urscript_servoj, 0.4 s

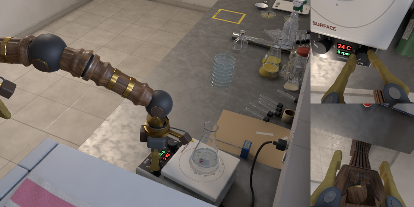R joints 135 4 76 91 135 82 -102, 361 54 1233, 0 0 -100, 0 -100 0, 100. L joints 106 5 -18 45 19 -63 4, 621 358 978, 0 -1 -100, 39 -92 1, 29. Torso joints 475. Camera 893 -273 1716, -32 73 -61, 90 43 4
servoj([2.3647, 0.0677, 1.3186, 1.5880, 2.3521, 1.4299, -1.7832]) # right
rq_move(0) # right
servoj([1.8553, 0.0955, -0.3163, 0.7800, 0.3229, -1.0955, 0.0657]) # left
rq_move(181) # left
set_torso([0.475])

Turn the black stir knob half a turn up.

servoj([2.3632, 0.0678, 1.3178, 1.5862, 2.3516, 1.4304, -1.7851]) # right
servoj([1.8551, 0.1099, -0.2773, 0.7699, 0.2727, -1.0961, -0.1737]) # left
rq_move(254) # left
